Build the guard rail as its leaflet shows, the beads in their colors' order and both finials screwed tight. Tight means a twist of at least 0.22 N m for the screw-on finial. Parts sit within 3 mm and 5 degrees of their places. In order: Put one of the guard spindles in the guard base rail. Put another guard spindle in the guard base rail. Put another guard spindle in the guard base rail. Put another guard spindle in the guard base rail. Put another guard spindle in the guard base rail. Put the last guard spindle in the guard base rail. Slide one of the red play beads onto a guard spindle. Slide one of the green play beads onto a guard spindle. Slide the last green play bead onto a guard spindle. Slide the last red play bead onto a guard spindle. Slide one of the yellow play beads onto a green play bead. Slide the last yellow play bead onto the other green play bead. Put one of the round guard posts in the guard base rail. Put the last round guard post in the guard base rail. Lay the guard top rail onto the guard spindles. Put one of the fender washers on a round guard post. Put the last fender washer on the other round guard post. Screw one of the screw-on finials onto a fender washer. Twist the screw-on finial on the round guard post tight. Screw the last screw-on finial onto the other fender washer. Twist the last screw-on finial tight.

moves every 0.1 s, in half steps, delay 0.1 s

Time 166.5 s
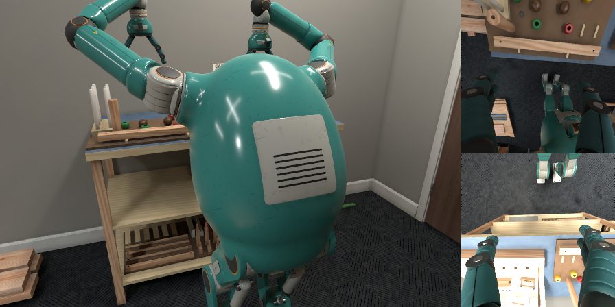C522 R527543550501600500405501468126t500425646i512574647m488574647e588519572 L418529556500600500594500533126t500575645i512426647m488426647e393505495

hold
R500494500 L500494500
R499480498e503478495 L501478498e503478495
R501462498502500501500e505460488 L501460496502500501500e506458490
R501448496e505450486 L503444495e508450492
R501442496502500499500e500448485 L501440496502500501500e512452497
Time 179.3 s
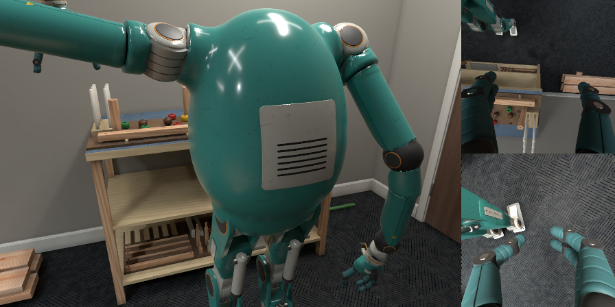C522 R603708459478595523597521509039t500471645i512528647m488528647e609579438 L388524473500600502405501469126t500575645i512426647m488426647e390495403

L498500494496498501500
hold
hold
hold
B502498500
B505495500
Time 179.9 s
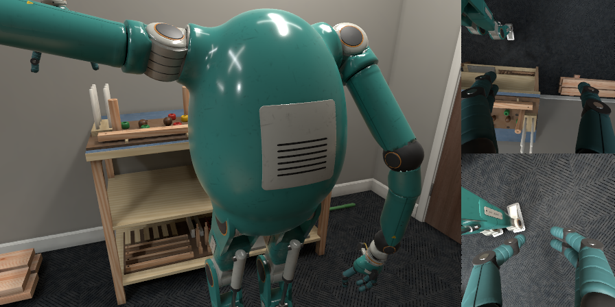C522 R603708460478595524597521509039t500471645i512528647m488528647e610579438 L388524472500600500405500468126t500575645i512426647m488426647e391495403

B509491500
B514486499
B518482499
B522478499
B525475499
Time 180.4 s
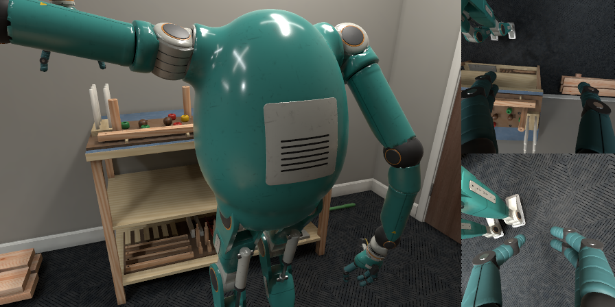C522 R607708468478595524597521509039t500471645i512528647m488528647e615579448 L392524481500600500405500468126t500575645i512426647m488426647e395495414

B529472498
B531469498
B534467499
B536465499
B537463498
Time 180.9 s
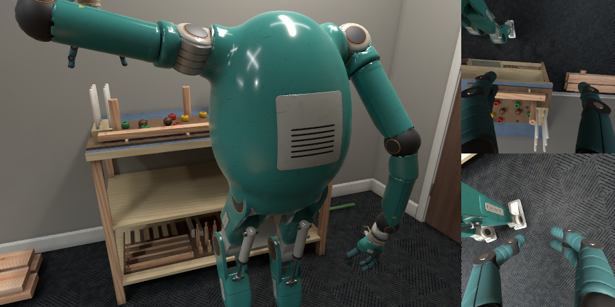C522 R618708491478595524597521508039t500471645i512528647m488528647e625579470 L404524505500600500405500468126t500575645i512426647m488426647e405495436

B538462498
B539462498
B538462498
L500500500 B538462498
B537463498
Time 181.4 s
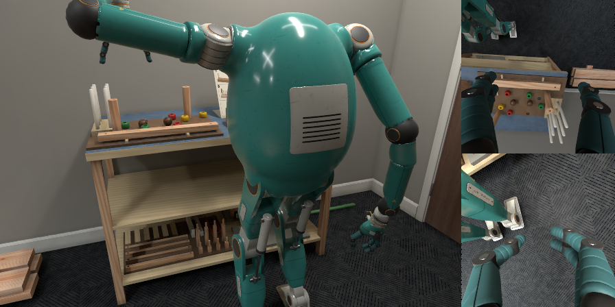C522 R631708517478595524598521507039t500471645i512528647m488528647e638579495 L417524533500600500405500469126t500575645i512426647m488426647e418495464

B536465499
B533467499
B531469499
B528472498
B525476498
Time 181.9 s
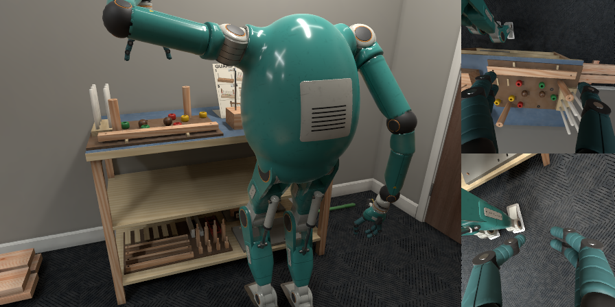C522 R642708537478595524598521507039t500471645i512528647m488528647e649579517 L427524554500600500405500470126t500575645i512426647m488426647e429495487

B522479499
B518482500
B514486500
B510490499
hold
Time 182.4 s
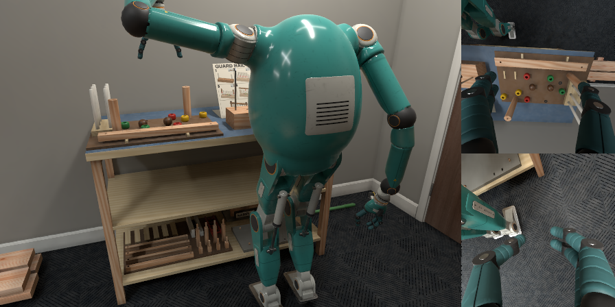C522 R648708550478595524598521507039t500471645i512528647m488528647e654579529 L434524567500600500405500470126t500575645i512426647m488426647e434495498

B501499500
hold
hold
hold
hold
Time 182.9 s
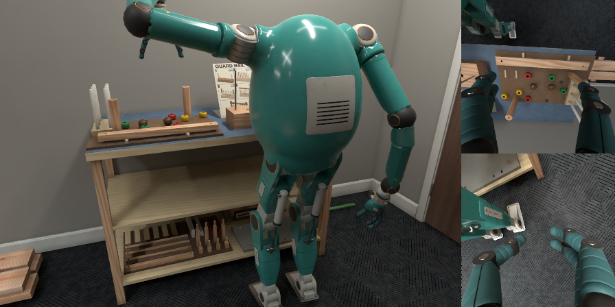C522 R648708550478595524598521507039t500471645i512528647m488528647e654579529 L434524567500600500405500470126t500575645i512426647m488426647e435495499

hold
hold
hold
L498500501
L494500502502498499500
L490502503502496499500
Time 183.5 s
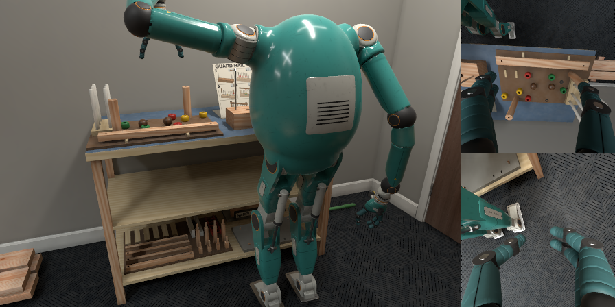C522 R648708550478595524598521507039t500471645i512528647m488528647e655579529 L433524568500600501405500469126t500575645i512426647m488426647e435495499

L486502504503496497500e497508503
L483502506503494497500e495512505
L477502508505492497500e495512505
L473506509505492497500e495514505
L469504508505492497500e493518506
